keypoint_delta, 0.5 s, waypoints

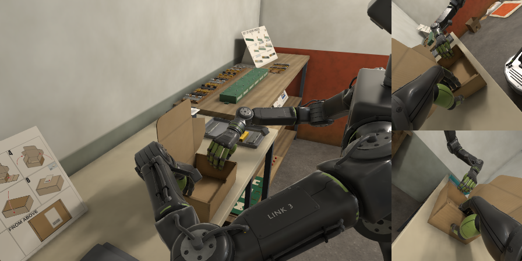R 79 588 893, -34 87 -36, -42 -48 -77, 10, tips 15 33 123, 21 58 124, 4 59 125, -12 62 121, -27 66 110. L -41 544 680, 0 100 9, -47 8 -88, 22, tips 15 -28 124, 21 -65 126, 4 -65 125, -12 -66 121, -27 -68 110. Base. Camera 638, -1 44 90, 100 2 0

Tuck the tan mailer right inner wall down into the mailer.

R487493476519511537524528548t504528488i499491497m500492496r500496499l501491497 L502510501495500491500500501t500500500i500500500m500489504r500500500l500500500 B500500500
